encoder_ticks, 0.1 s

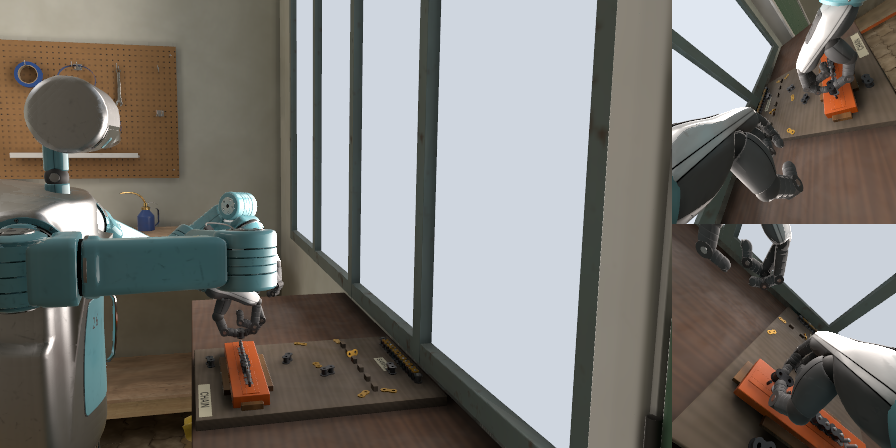R joints 100 -4 -96 112 51 -100 115, 404 93 59, 3 5 -100, 100 -1 3, 1, tips 18 34 107, 19 55 108, 7 45 63. L joints 49 53 -19 119 81 -88 -10, 466 240 102, 0 0 -100, -57 82 0, 15, tips 17 -25 106, 17 -68 108, 6 -43 74. Torso joints 234. Base. Camera 310 -1067 445, 24 96 -13, 97 -24 1
3188,2007,959,3322,2627,909,3360,1,18,34,107,19,55,108,7,45,63,2607,2646,1826,3405,2967,1049,1935,15,17,-25,106,17,-68,108,6,-43,74,234,0,0,2048

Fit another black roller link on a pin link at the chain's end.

3181,2018,958,3336,2612,921,3369,0,18,37,105,20,50,106,7,45,63,2607,2646,1827,3405,2967,1050,1935,16,17,-25,106,17,-68,108,6,-43,75,234,0,0,2048
